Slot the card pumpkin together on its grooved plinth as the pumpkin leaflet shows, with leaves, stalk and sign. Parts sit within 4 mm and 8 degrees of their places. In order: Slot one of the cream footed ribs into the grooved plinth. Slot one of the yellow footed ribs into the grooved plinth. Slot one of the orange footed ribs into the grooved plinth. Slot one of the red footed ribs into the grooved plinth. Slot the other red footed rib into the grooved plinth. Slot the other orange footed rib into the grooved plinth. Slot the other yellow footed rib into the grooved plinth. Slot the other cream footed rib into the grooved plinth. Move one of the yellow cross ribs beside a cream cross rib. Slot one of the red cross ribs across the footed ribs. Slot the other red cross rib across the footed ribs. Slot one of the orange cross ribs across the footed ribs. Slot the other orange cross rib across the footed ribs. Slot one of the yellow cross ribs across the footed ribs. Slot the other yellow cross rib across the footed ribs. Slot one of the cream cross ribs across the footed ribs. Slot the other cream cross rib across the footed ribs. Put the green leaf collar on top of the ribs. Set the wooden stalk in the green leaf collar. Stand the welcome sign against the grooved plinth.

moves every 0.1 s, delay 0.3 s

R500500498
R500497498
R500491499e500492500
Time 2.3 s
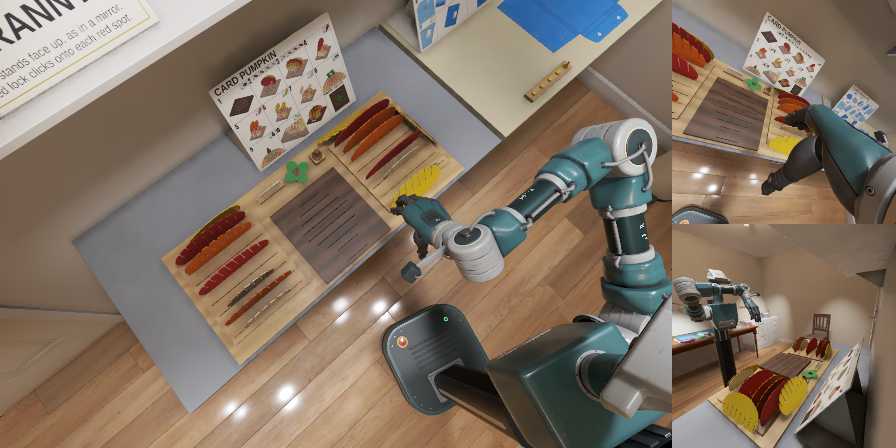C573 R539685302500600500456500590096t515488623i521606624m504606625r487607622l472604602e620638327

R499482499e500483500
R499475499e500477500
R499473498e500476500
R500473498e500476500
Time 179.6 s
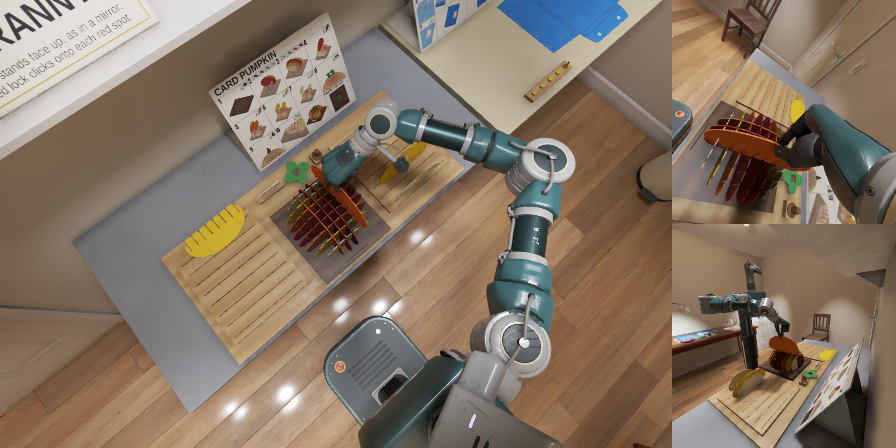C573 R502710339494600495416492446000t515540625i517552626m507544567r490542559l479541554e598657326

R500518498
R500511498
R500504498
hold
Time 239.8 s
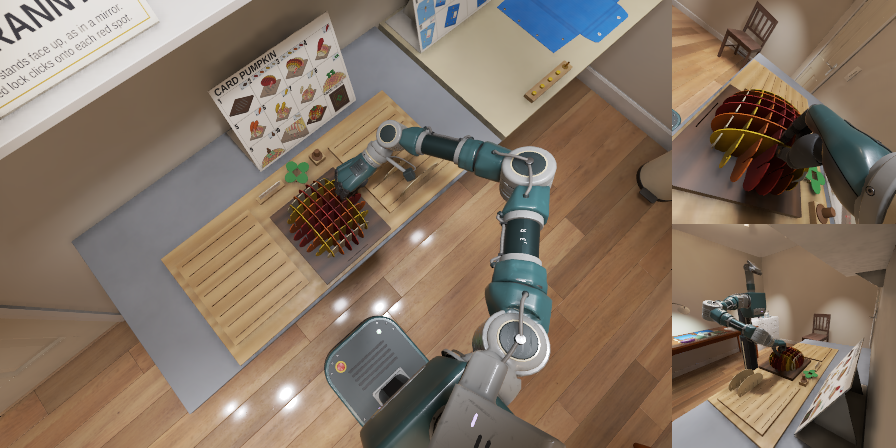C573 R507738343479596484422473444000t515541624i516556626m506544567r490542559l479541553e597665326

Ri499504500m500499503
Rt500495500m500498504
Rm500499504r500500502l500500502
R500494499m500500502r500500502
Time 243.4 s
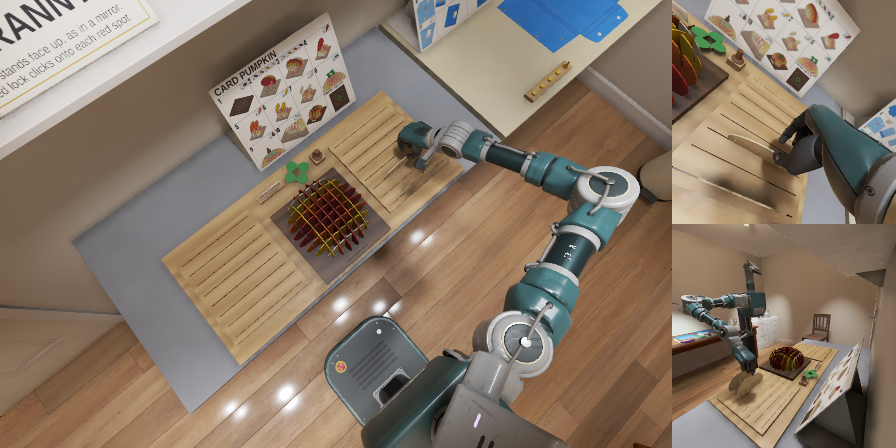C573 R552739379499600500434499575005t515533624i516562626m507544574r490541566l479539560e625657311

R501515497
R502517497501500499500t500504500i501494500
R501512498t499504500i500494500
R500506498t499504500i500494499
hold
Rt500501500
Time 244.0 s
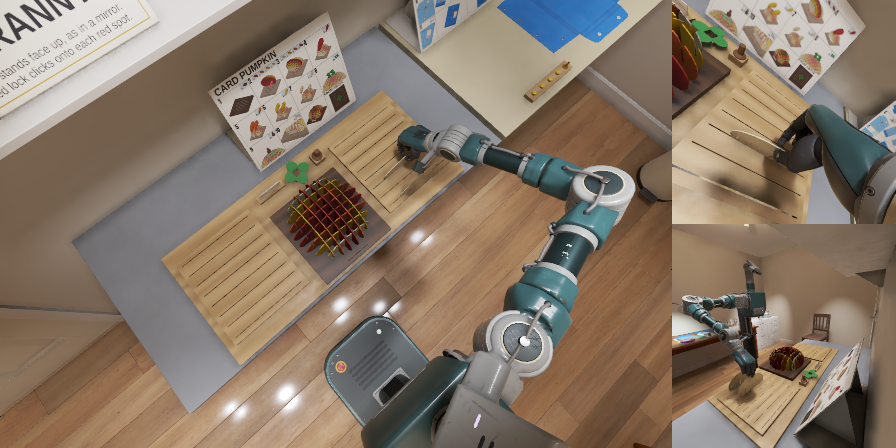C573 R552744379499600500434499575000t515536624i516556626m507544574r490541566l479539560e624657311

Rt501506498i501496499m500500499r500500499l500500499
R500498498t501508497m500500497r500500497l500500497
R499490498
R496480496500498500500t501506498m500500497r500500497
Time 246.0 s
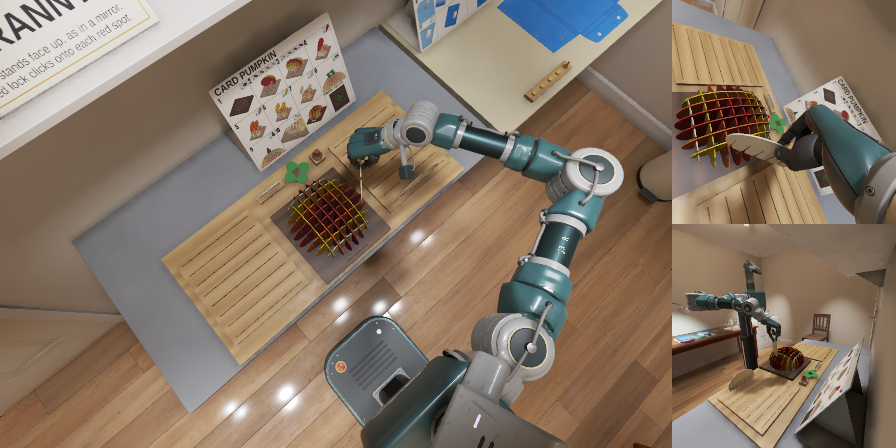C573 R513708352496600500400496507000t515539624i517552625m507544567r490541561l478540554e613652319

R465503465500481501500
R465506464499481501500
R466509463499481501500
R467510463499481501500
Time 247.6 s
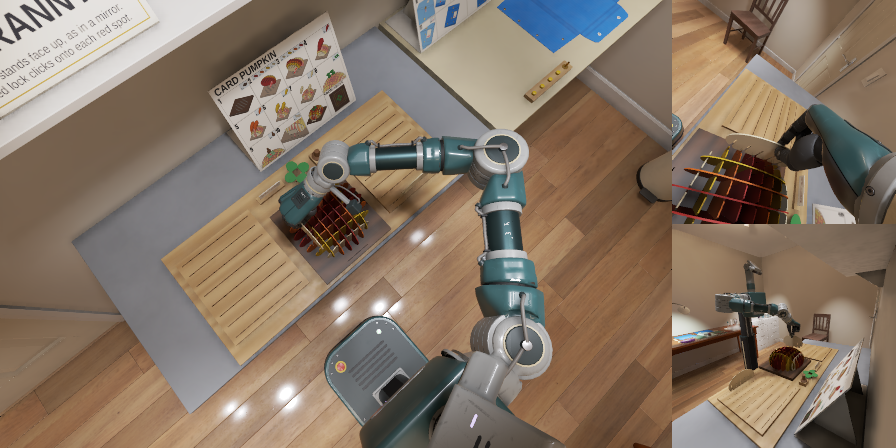C573 R477717317495600495419493442000t515539624i517552625m507544567r490541561l478540554e578656330

R500518498
R503520498
R503518499501500501500
R502511499
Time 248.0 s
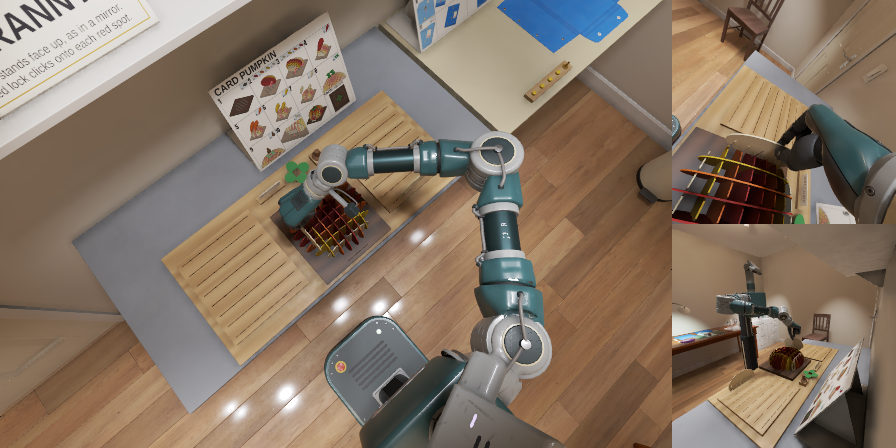C573 R476723317495600495417493444000t515539624i517552625m507544567r490541561l478540554e577658330

hold
R500500498
hold
hold
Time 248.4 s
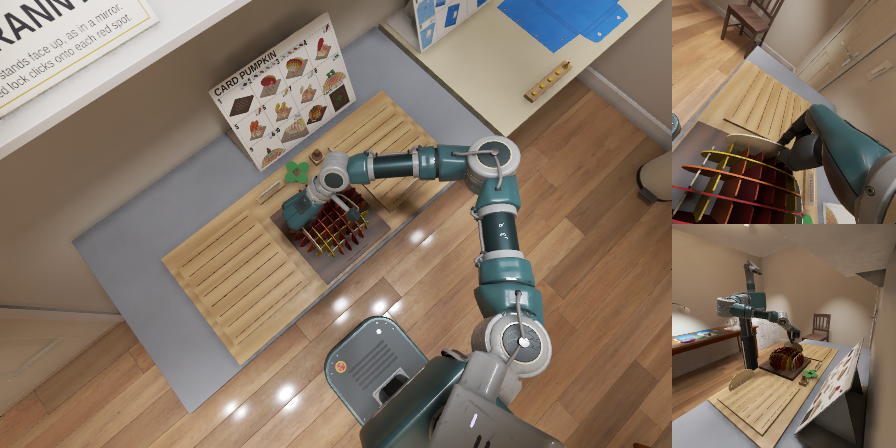C573 R477729317494600496417493444000t515539624i517552625m507544567r490541561l478540554e577662330

hold
R499504498
R499509498
R499513498501500499500e496502500
R500512499502500498500
R499509498503500496500
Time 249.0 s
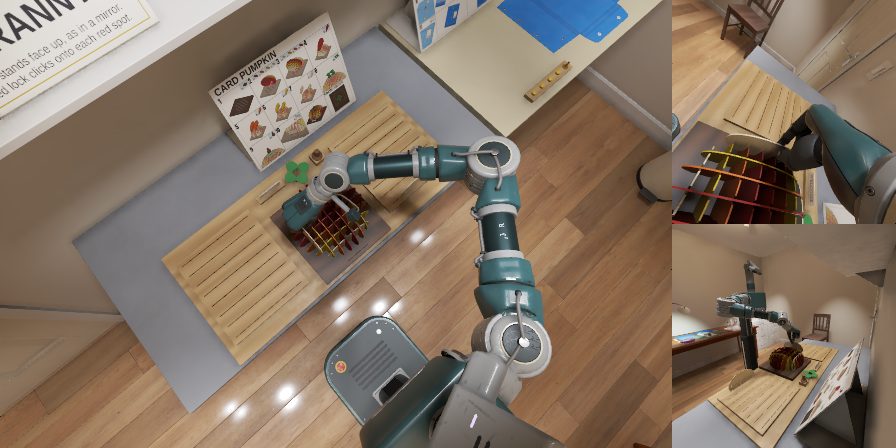C573 R477729317494600496417493444000t515539624i517552625m507544567r490541561l478540554e577662330

R498506497504500494500t502506499i501495499r500501499
R498504497505500493500
R499505497505500493500
R499506497505500493500
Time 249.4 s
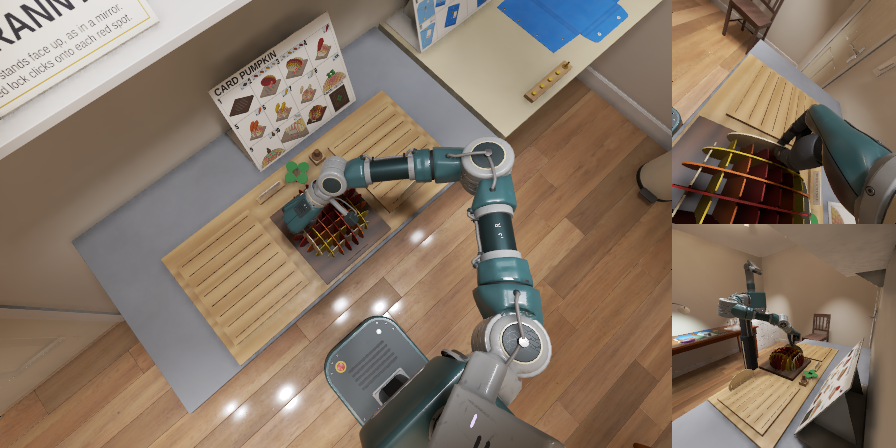C573 R477734317497600498417496444000t515539624i517552625m507544567r490541561l478540554e575662330

R499508497505500493500
R498508497505500493500
R498509498505500493500
R499508498505500493500
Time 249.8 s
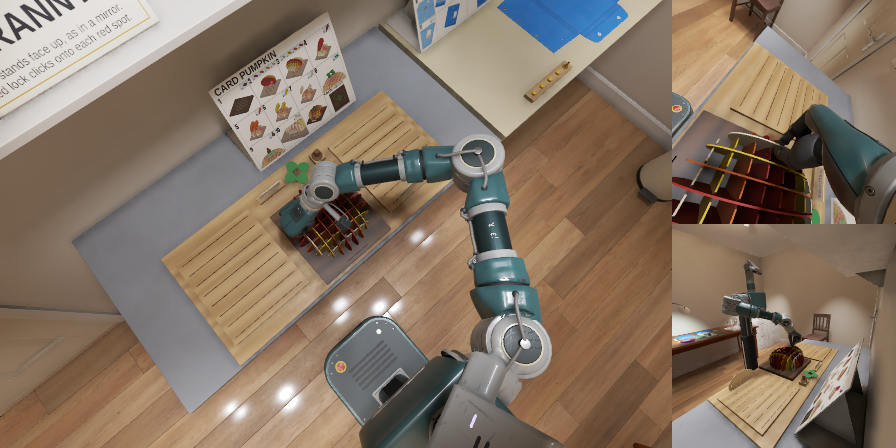C573 R477737316507600504418508444000t515539624i517552626m507544567r490542560l478540554e569660330

R499507498504500494500e485495499
R499503498503500497500
hold
hold
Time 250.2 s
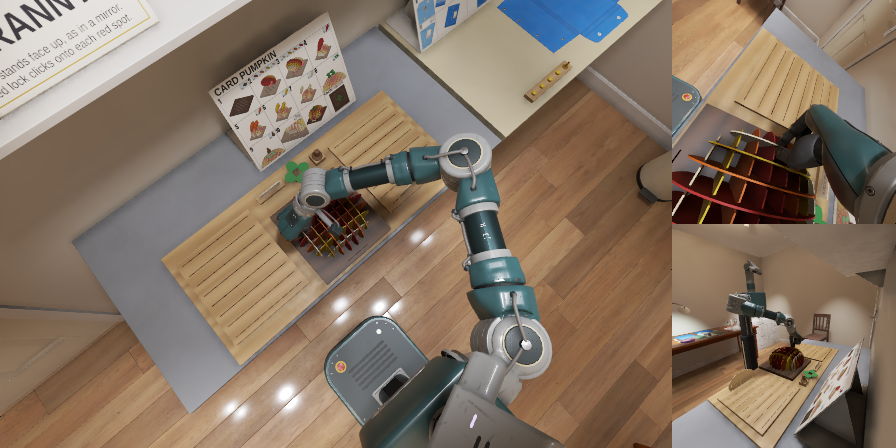C573 R477741316517598511419520445000t515539625i517552626m507544567r490542560l478540554e563658330

hold
hold
Rt500503499i500498499
Rt500501500i500501500
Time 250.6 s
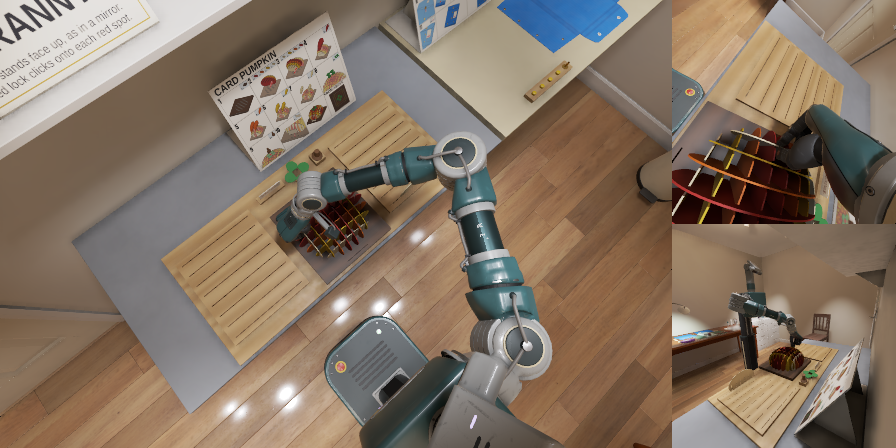C573 R476741316519597513419523446000t516538625i517552626m507544567r490542560l478540554e561657330

Rt500499500
Rt500498500i500502500
Ri500502500
Rt500497500i499503500
Rt500494500i499508500m500500503r500500502l500500502
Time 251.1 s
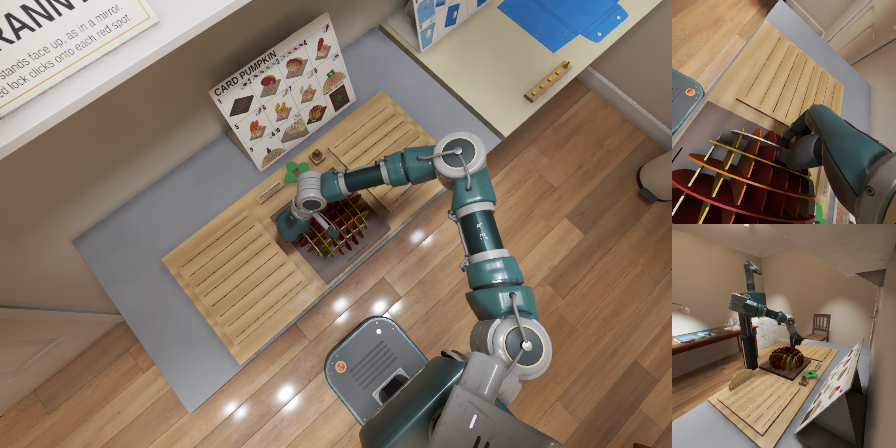C573 R476741316519597513419523446000t515537625i517553626m507544567r490542560l478540554e561657330

Rt500496500m500500505l501499503
Rm500500502l501498503
Rm500500502r500500502l501499503
Rm500500502r500500502l500500502
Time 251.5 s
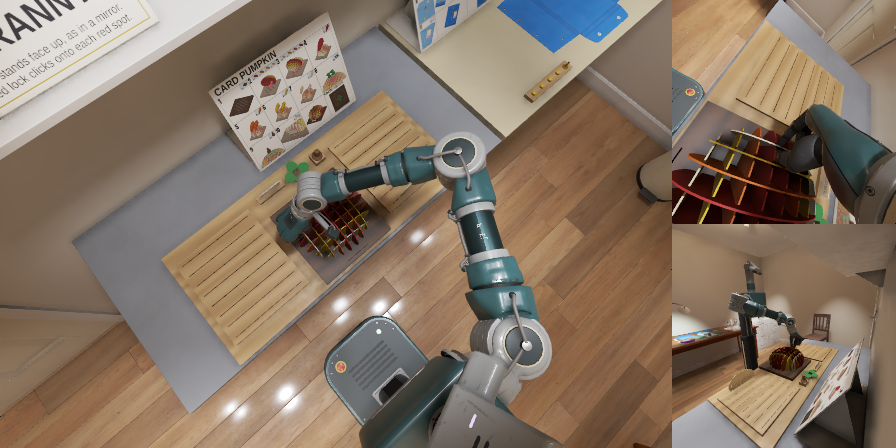C573 R476741316519597513419523446003t515533625i516558626m507544569r490542561l478540555e561657330

hold
R500494499m500500502r500500502l500500501
R499484499r500499501
R503472501499502500500r500499501
R511463505499506501500r500499501
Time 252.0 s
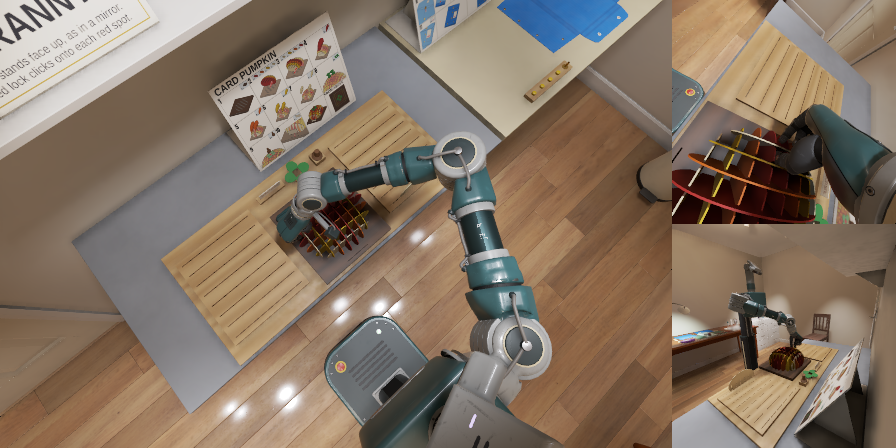C573 R476741316519597513419523446006t515532625i516562626m507544573r490542564l479539559e561657330

R522464510499511502500e532480501
R532472515499515502500r500499501
R538482518498518502500
R540488519498519502500
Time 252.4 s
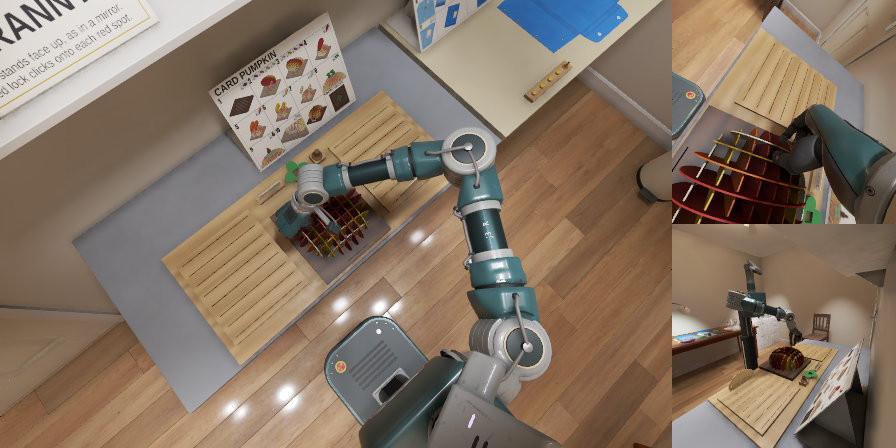C573 R478732317519597512418522448006t515532625i516562626m507544574r490541565l479539559e565653330

R541493519499520502500
R541494519500520503500e550499488
R542495519500520503500e549500485
R543497520500519503500e548503482
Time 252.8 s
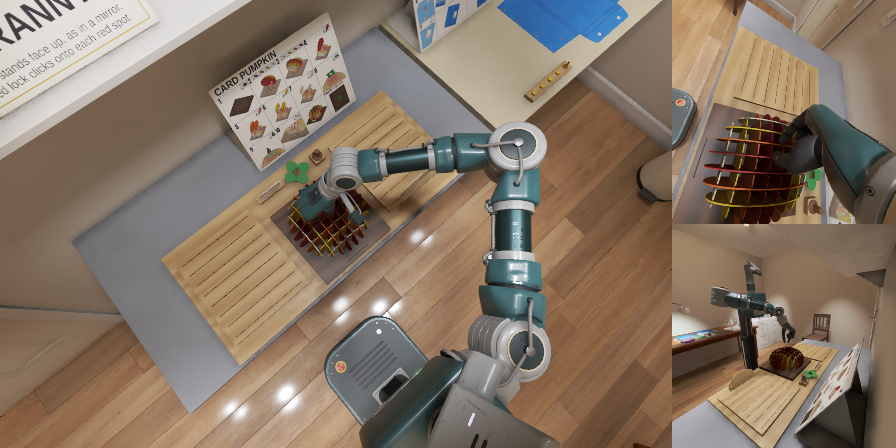C573 R493723325518598505407518469006t515532625i516562626m507544574r490540566l479539559e585648329

R544500520500519502500e547506479
R544501520500519503500e544508477
R545503520500519503500
R545505520501520503500
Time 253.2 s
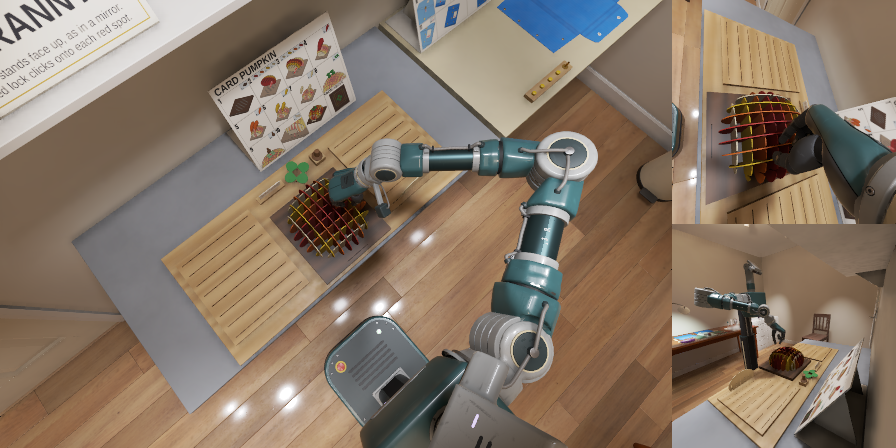C573 R510721333514599500401514496006t515532625i516562626m507544574r490540566l479539559e605648323

R544508521501520502500
R543510522501519502500
R542511523502519502500
R542512524503520503500
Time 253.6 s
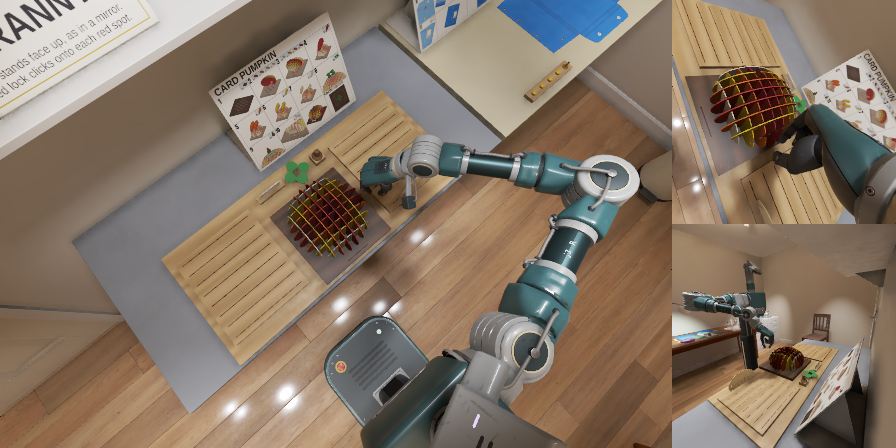C573 R528723342509600497403509524006t515532625i516562626m507544574r490540566l479539559e623652313

R541513523502520503500
R541513523502519502500
R538514523503518502500
R533515521503517502500
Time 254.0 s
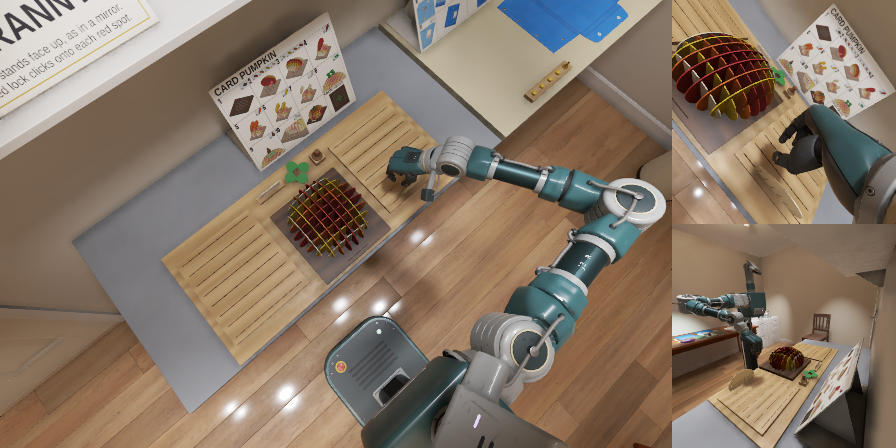C573 R545727353504600497413505550006t515532625i516562626m507544574r490540566l479539559e634655303

R525516515502513501500e503504493
R514517507501507500500
R504513502
hold
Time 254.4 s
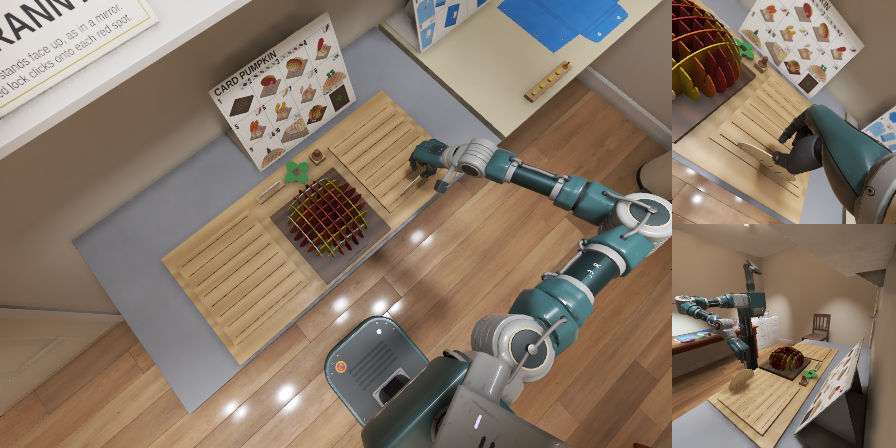C573 R561733363500600499429500570006t515532625i516562626m507544574r490540566l479539559e639656297

hold
R500499498
R500499498
hold
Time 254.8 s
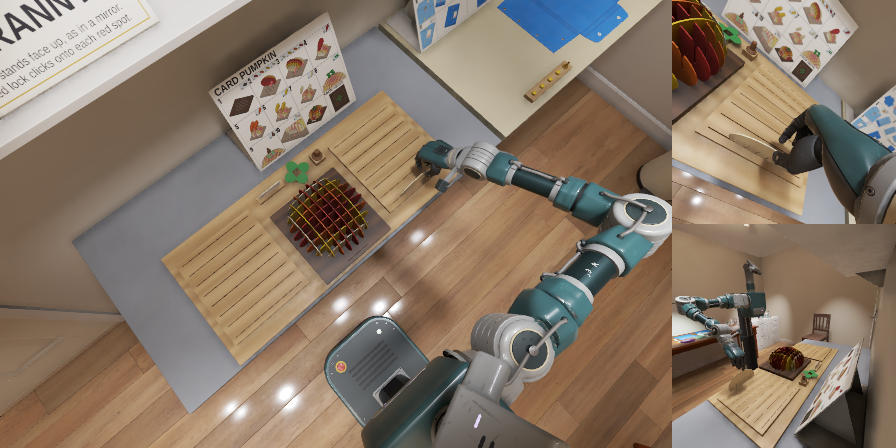C573 R565739365499600500434500575006t515532625i516562626m507544574r490540566l479539559e638657297

hold
R500507499500501500500t500507500i500494500
R501515499501501500500
R501517499t500507500i501494500
R501512499t500507499i501494499
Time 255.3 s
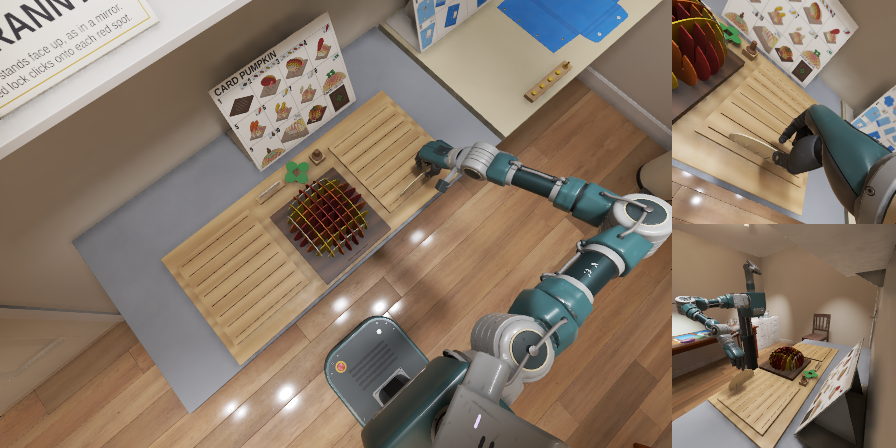C573 R565739365500600500433500575006t515532625i516562626m507544574r490540566l479539559e638657297

R500506498t500503499
Rt501507498i501493498m500500499r500500498l500500499
Rm500500497r500500497l500500497
hold
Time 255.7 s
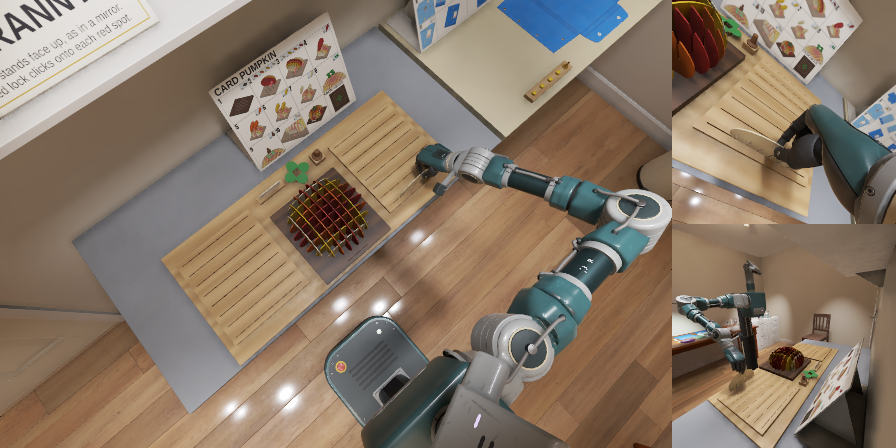C573 R565745366500600501434499575000t515539625i516555626m507544574r490540566l479539559e637656299

Rt500506498m500500497r500500497
Rm500500497r500500497l501501498
R499495498m500500497
R499486498
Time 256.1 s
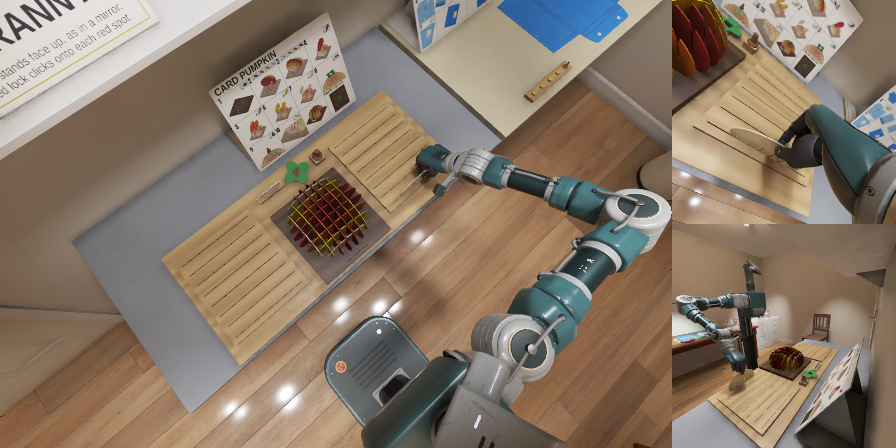C573 R565745365499600501434499575000t515541625i517554626m507544571r490540563l478539557e637656299

R497478498500497500500t501505498m500500498r500501499l500501499
R493476496500492501500
R488476493500486501500
R485477492500483501500
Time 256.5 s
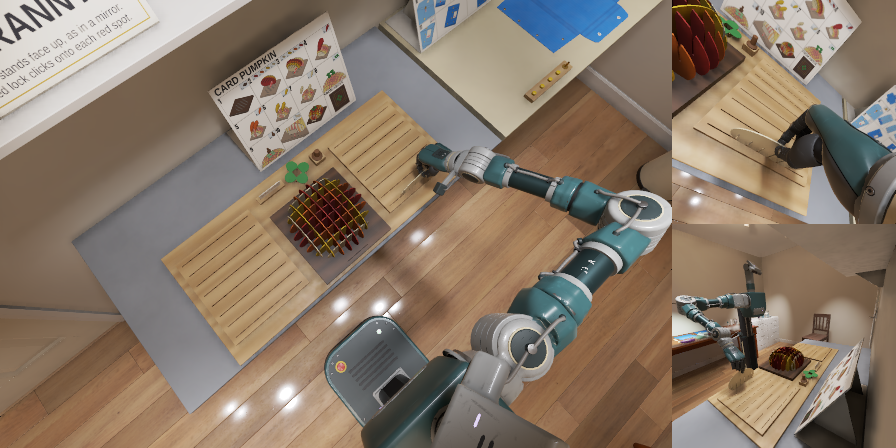C573 R565742365500600501434499575000t515541624i517554626m507544568r490540561l479540555e637657298

R484477491501481500500
R483477491501481501500
R482477490500480501500
R482477490500480501500
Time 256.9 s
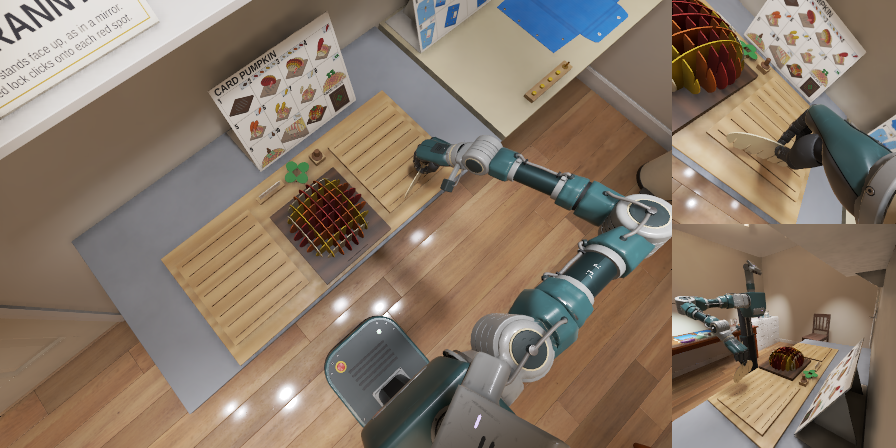C573 R560732363498600501421498561000t515540624i517553626m507544567r490541560l479541554e639656297

R482477491500480501500
R482478491500480501500
R481478491500480501500
R480479490500481501500
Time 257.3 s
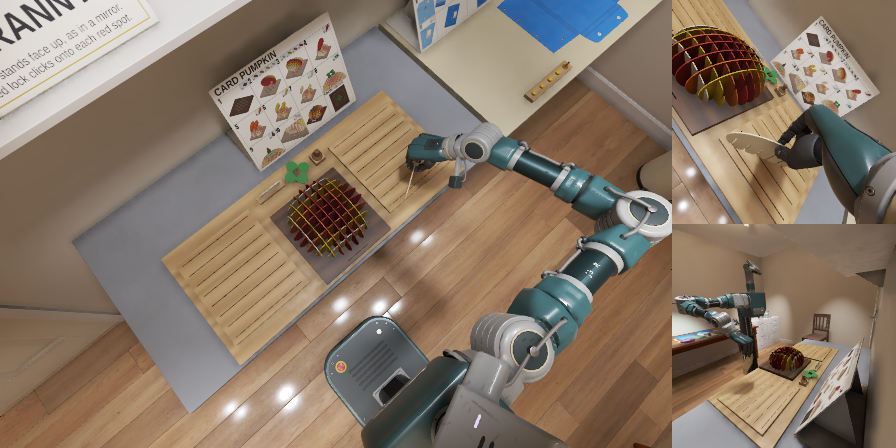C573 R553723360497600501407497536000t515540624i517553626m507544567r490541560l479541554e637656298

R479479490499481501500
R478481490499481501500
R476484490499480501500
R473487490500480501500
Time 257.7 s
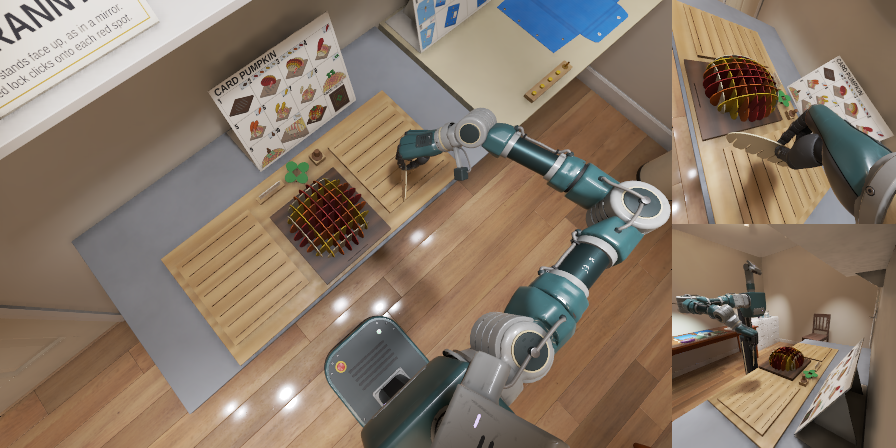C573 R545715356496600500401496509000t515540624i517553626m507544567r490541560l479541554e634655303

R470491490500481501500
R468495490499481501500
R465501490499481501500
R463506491499481502500e462494523
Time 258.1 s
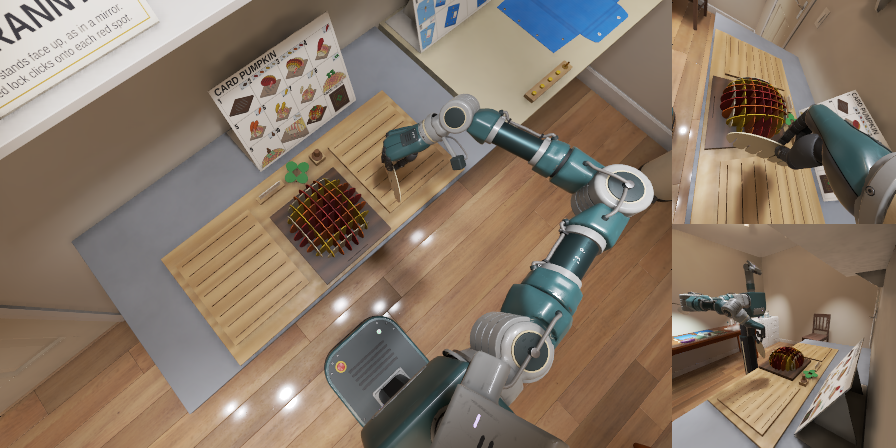C573 R535709353495600498402494481000t515540624i517553626m507544567r490541560l479541554e626652310

R463510491500482501500
R465513492500484501500
R474516492500488501500
R486518495500494501500
